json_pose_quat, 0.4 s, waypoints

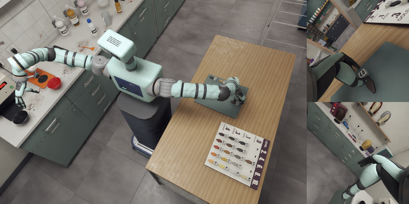R 440 -344 1429, 0 0 -100, 100 0 0, 81, tips 13 -10 103, 18 89 104, 3 90 105. L -322 637 915, 0 -5 -100, -3 -100 5, 18, tips 13 -18 104, 13 -61 105, 5 -37 62. Base. Camera 529 557 2213, -39 -33 -86, -48 87 -12
{"right": {"position": [0.440, -0.344, 1.429], "rotation": [0.000, -0.707, -0.707, -0.001], "gripper": 0.081, "thumb": [0.013, -0.010, 0.103], "index": [0.018, 0.089, 0.104], "middle": [0.003, 0.090, 0.105]}, "left": {"position": [-0.322, 0.637, 0.915], "rotation": [0.027, 1.000, -0.015, 0.001], "gripper": 0.018, "thumb": [0.013, -0.018, 0.104], "index": [0.013, -0.061, 0.105], "middle": [0.005, -0.037, 0.062]}, "base": [0.000, 0.000, 0.000]}

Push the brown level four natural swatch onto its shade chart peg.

{"left": {"position": [-0.322, 0.637, 0.908], "gripper": 0.010, "thumb": [0.013, -0.024, 0.104], "index": [0.013, -0.055, 0.105]}}
